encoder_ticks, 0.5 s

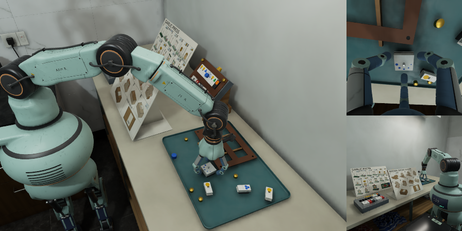R joints 120 69 59 5 55 77, -347 -568 38, 0 0 -100, -94 34 0, 65, tips 0 -41 146, 35 20 147, -35 20 146. Torso joints 317. Base. Camera -878 -252 792, 73 -24 -64, -32 -95 0
3418,2832,2717,2101,2673,2922,65,0,-41,146,35,20,147,-35,20,146,317,0,0,2048

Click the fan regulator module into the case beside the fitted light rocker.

3418,2834,2717,2101,2670,2922,42,0,-29,146,23,14,147,-24,14,146,317,0,0,2048
